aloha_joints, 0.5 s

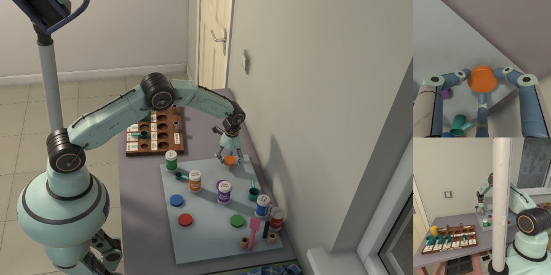R joints -10 51 70 -1 53 3, 611 114 54, 1 0 -100, 99 15 0, 46, tips 0 -30 145, 26 15 146, -28 17 146. Torso joints 308. Base. Camera 223 -1117 1344, 17 72 -67, 98 -19 4
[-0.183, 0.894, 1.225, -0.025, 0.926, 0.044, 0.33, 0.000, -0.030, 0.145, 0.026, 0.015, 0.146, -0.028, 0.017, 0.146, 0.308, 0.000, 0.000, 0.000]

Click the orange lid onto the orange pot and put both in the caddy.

[-0.119, 0.587, 1.589, -0.013, 0.873, -0.153, 0.22, 0.000, -0.004, 0.133, -0.009, -0.003, 0.125, 0.007, -0.004, 0.124, 0.308, 0.000, 0.000, 0.000]
